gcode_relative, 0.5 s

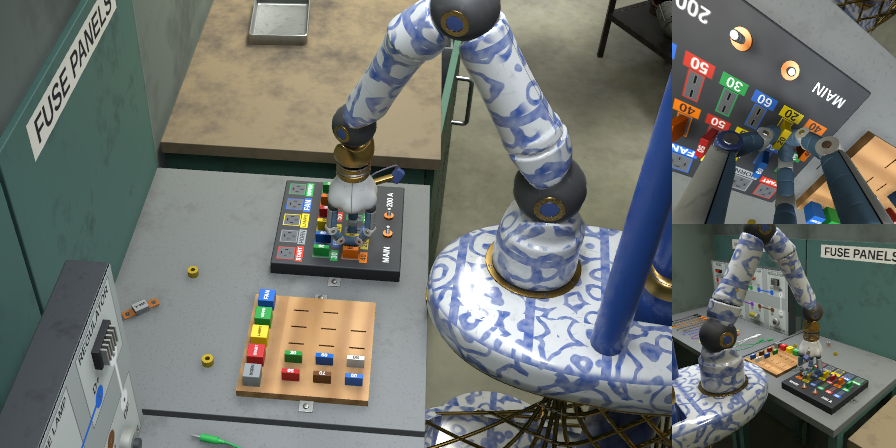R 382 -65 47, -1 2 -100, -12 99 3, 2, tips 0 -12 145, 3 6 145, -6 6 143. Base. Camera 181 1155 1212, 14 -72 -68, -98 -20 1

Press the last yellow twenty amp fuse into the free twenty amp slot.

G91 G1 X-0.3 Y-0.7 Z5.9 A0.0 B0.0 C0.0 S0.0
M100 (thumb) 0.0 -35.3 26.3
M100 (index) 35.7 24.8 44.6
M100 (middle) -34.7 22.5 38.9
